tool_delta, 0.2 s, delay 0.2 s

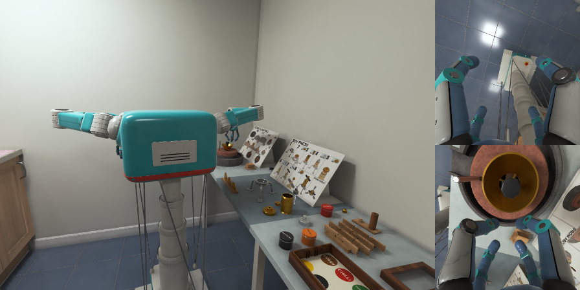R 123 338 1593, 1 100 -1, 99 -1 -17, 37, tips 0 -25 123, 25 0 123, 0 26 123, -26 0 123. L -535 362 1213, 0 100 1, 16 -1 99, 106, tips 0 60 123, 60 0 123, 0 -59 123, -60 0 123. Base. Camera 532, 1 23 97, 100 -2 0

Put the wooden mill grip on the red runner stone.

R500500500t500500500i500500500m500500500r500500500 L500500500500500500501t500500500i500500499m500500500r500500499 B410505473
